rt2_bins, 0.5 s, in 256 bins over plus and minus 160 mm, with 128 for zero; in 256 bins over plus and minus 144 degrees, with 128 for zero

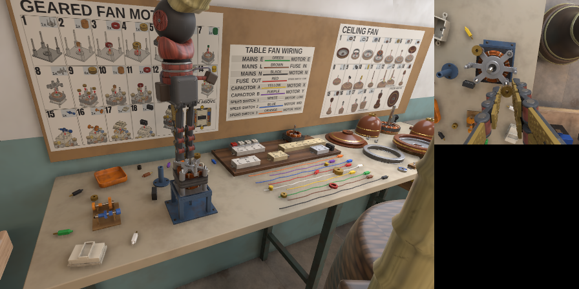R 351 449 209, 2 -3 -100, -84 -55 0, 18. Camera -174 368 459, 91 -1 -41, 1 -100 4

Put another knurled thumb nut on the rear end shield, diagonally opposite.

0 129 128 105 129 129 128 255
